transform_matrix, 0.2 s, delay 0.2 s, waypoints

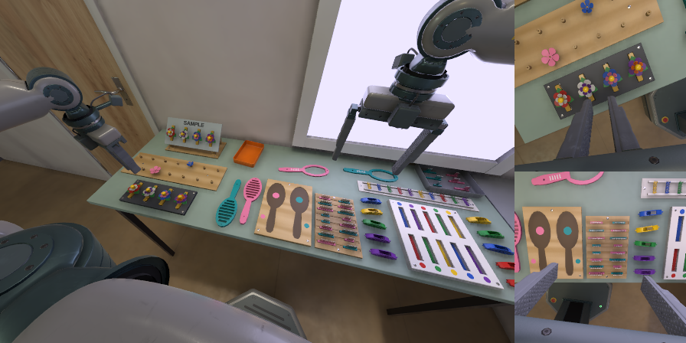R 511 -108 296, 0 0 -100, 0 -100 0, 128. L 342 556 186, 9 -1 -100, -12 -99 0, 24. Base. Camera 127 31 593, 63 25 -74, 36 -93 0
right matrix: 1.000 -0.001 -0.002 0.511 -0.001 -1.000 -0.002 -0.108 -0.002 0.002 -1.000 0.296; gripper: 0.128
left matrix: 0.989 -0.119 0.091 0.342 -0.118 -0.993 -0.015 0.556 0.092 0.004 -0.996 0.186; gripper: 0.024
base: 0.000 0.000 0.000

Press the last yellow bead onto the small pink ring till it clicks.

right matrix: 1.000 -0.001 0.000 0.511 -0.001 -1.000 -0.001 -0.108 0.000 0.001 -1.000 0.296
left matrix: 0.990 -0.111 0.084 0.341 -0.111 -0.994 -0.003 0.557 0.084 -0.006 -0.996 0.188
